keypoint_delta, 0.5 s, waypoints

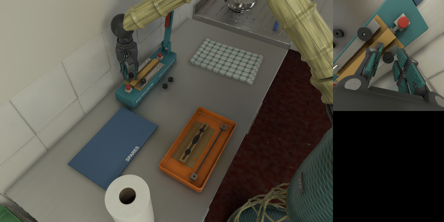R -163 739 800, 1 100 0, -100 1 1, 33. Base. Camera 832, -1 78 62, 100 1 0

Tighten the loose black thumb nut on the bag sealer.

R500500501469500549533499450
